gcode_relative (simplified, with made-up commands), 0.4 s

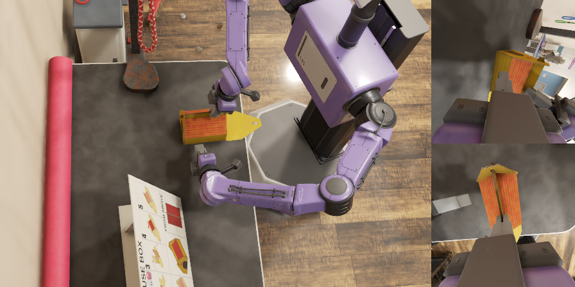R 468 -12 116, 19 -5 -98, -27 -96 -1, 3. L 549 64 59, -18 -83 -52, -12 -51 85, 0. Base. Camera 947 646 1654, -26 -33 -91, -90 42 10

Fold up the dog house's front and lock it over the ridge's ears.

T1 G91 G1 X0.4 Y0.0 Z24.9 A0.0 B0.0 C0.0 S0.4
T2 G91 G1 X-88.9 Y21.7 Z-21.9 A1.9 B-0.3 C-2.0 S0.0
